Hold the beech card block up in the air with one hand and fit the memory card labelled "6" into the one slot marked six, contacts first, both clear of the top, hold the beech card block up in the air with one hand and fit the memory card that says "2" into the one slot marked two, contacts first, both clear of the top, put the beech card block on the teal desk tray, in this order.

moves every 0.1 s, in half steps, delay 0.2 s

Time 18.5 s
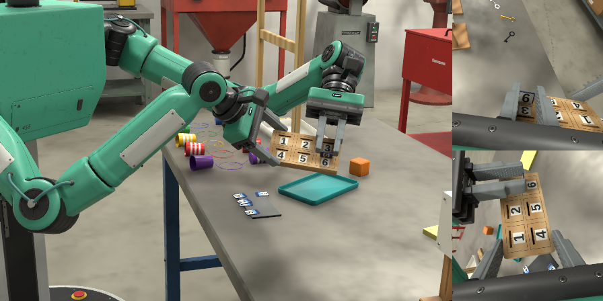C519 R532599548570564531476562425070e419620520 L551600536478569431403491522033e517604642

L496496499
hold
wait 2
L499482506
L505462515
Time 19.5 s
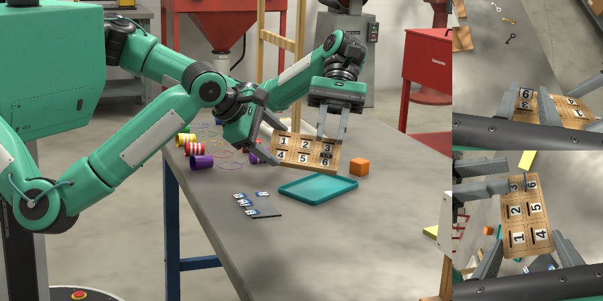C519 R532599548570564531476562425070e419620520 L554591540478569431403492523029e520599645

L447518574495520483500
L438538567494522481500
L433548564496522478500
L433550562500522478500
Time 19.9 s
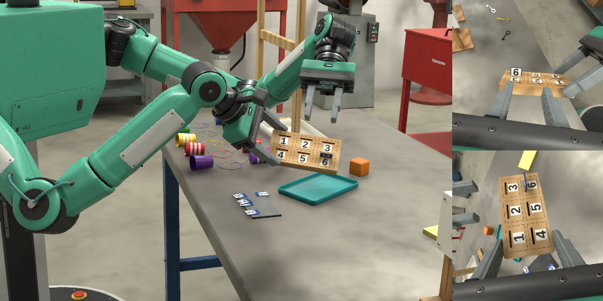C519 R532599548570564531476562425070e419620520 L547590556478569431406503534042e519607661

L433552560504522479500
L438552555510522478500
L446550545516522478500
L454546536522520479500
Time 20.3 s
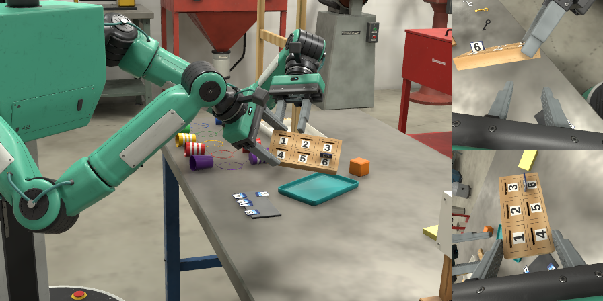C519 R532599548570564531476562425070e419620519 L533601570479573434414519548042e514614677

L461540528525516481500
L466534523527516482500
L471532520529516482500
L471530520529514484500e516470497
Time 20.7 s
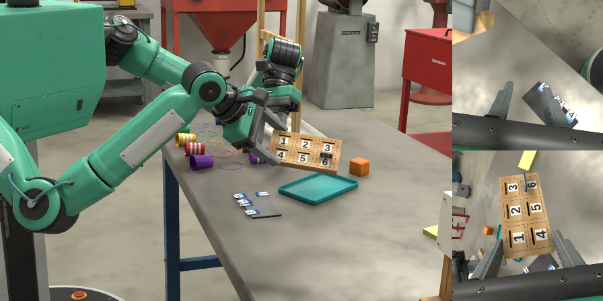C519 R532599548570564531476562425070e419620519 L524611578484585450425523563042e514613681

L471528520528514486500e521460502
L471530520528516486500e520460498
L471530520528516486500e519462492
L473528520528516488500e518464488
